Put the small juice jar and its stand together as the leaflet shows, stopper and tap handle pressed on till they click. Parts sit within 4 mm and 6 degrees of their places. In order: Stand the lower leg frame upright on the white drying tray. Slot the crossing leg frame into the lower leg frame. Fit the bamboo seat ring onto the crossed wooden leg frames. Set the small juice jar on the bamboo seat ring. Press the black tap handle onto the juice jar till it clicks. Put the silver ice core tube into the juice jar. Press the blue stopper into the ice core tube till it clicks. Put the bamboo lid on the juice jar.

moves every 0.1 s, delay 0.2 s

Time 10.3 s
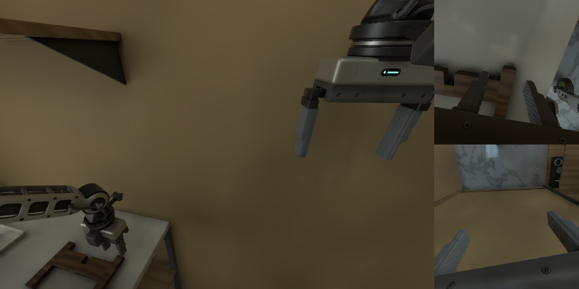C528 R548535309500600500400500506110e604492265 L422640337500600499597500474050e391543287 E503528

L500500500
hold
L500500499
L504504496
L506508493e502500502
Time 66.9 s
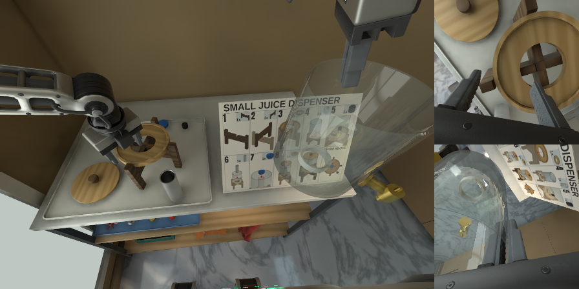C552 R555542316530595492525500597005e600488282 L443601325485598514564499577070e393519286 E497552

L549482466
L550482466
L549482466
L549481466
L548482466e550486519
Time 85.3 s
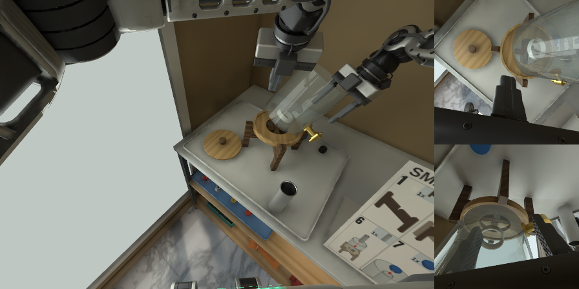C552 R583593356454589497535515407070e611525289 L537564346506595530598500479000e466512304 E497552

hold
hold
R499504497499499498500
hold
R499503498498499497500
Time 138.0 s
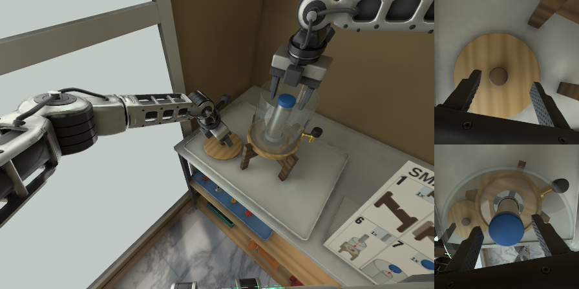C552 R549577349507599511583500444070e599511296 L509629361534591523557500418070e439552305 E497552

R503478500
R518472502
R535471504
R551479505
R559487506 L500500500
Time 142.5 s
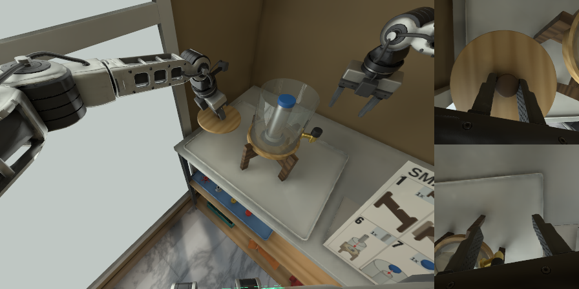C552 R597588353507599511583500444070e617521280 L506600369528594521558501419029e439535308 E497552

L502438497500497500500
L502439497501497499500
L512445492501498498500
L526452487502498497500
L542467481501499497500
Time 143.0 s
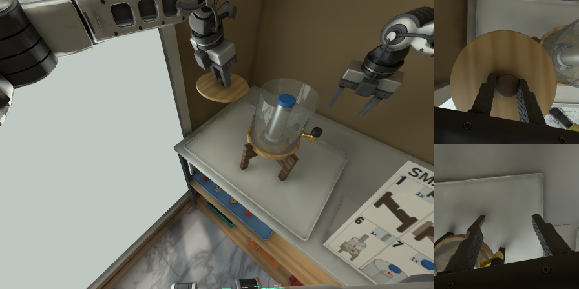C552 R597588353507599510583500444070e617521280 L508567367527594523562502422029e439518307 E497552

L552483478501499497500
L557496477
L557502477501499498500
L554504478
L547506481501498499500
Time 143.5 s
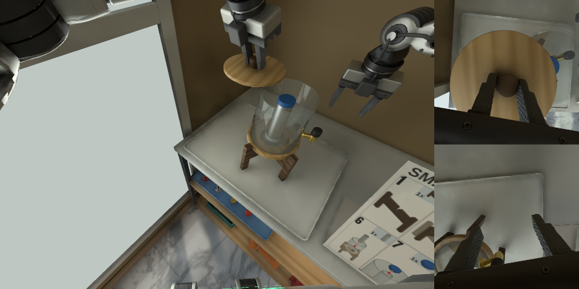C552 R597588353507599511583500444070e617521280 L533556356530592525564500423029e456512306 E497552

L530512488
L513518495
L502514500
hold
hold
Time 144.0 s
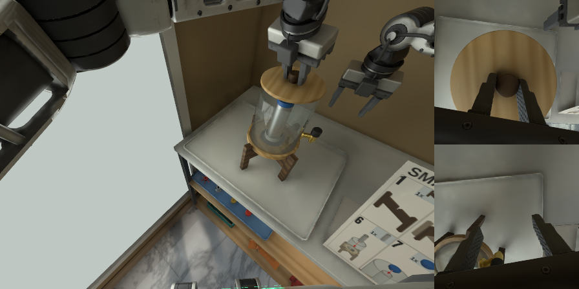C552 R597588353507599511583500444070e617521280 L550562349531591527566500424029e467515304 E497551

hold
L500499500503500498500
L500500500505500495500
L499503499504500495500
L499507499502500497500
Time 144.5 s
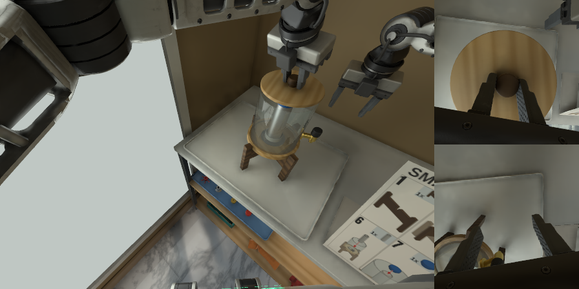C552 R597588353507599511583500444070e617521280 L550563349533590529565501424029e464515305 E497552

L499506499
L498503498
L498500498
L498500498
L498502499499500502500
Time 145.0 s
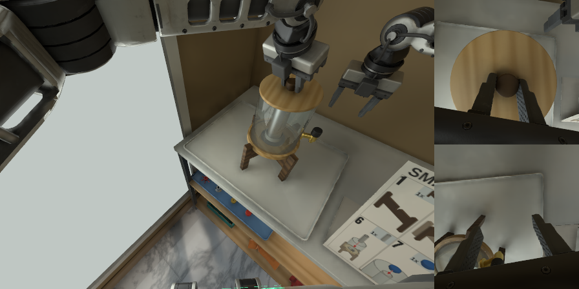C552 R597588353507599511583500444070e617521280 L549565349536588532566500424029e461516306 E497552

L499504499497500504500
L500507500496500505500
L500509500496500504500
L500510500497500503500
L500511501
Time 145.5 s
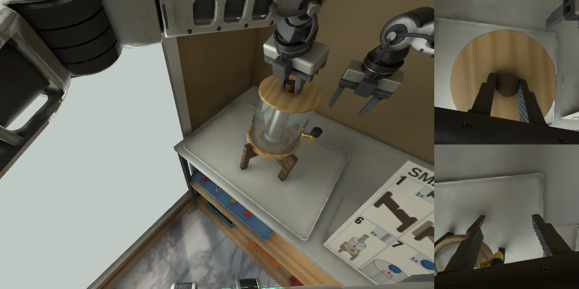C552 R597588353507599511583500444070e617521280 L549567349532590529565501424029e465517305 E497552

L500510500
hold
L500505500
L500500500
L500499500
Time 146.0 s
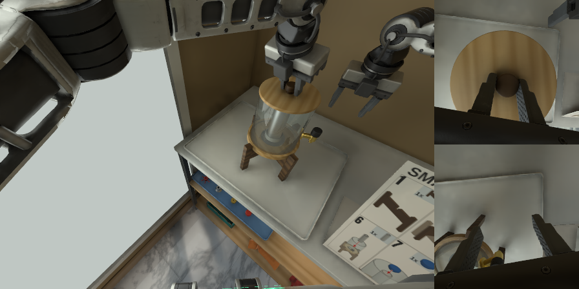C552 R597588353507599511583500444070e617521281 L550567349532591528565500424029e466517305 E497552

hold
hold
hold
L500499500500500500540
L500499500500500500540
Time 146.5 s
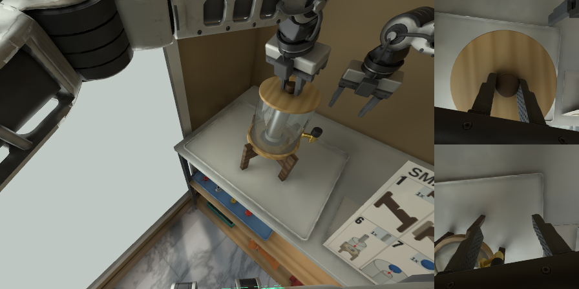C552 R597588353507599511583500444070e617521280 L550567349531591527565500424029e467517304 E497552

L500499500500500500536
L500498500
L500491500
L499483499
L495475494
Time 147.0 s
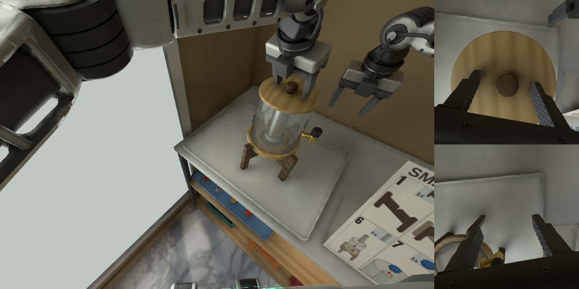C552 R597588353507599511583500444070e617521280 L550565349531591527565500424070e467516304 E497552

L489470487
L484468481
L480471477
L479475477
L481478479
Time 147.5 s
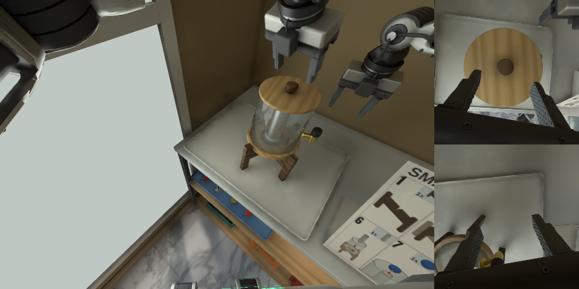C552 R597588353507599511583500444070e617521280 L543550342531591527565500424070e458507304 E497552

L486483484
L491488489e490488496
L496494494
hold
L500501500
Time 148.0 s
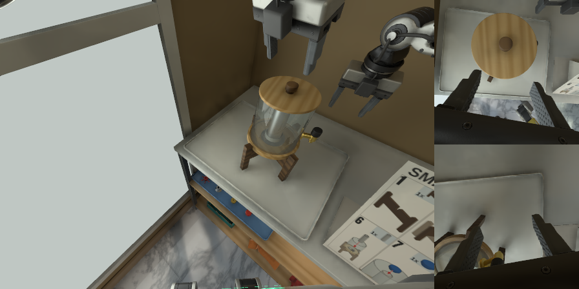C552 R597588353507599511583500444070e617521280 L536542334531591527565500424070e450500303 E497552

hold
hold
hold
hold
hold
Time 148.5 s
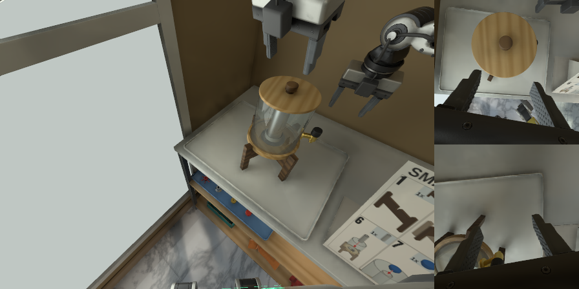C552 R597588353507599511583500444070e617521280 L536542334531591527565500424070e450500303 E497552

hold
hold
hold
hold
hold
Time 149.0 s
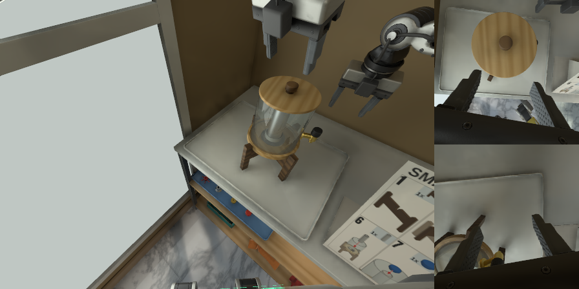C552 R597588353507599511583500444070e617521280 L536542334531591527565500424070e450500303 E497552

done
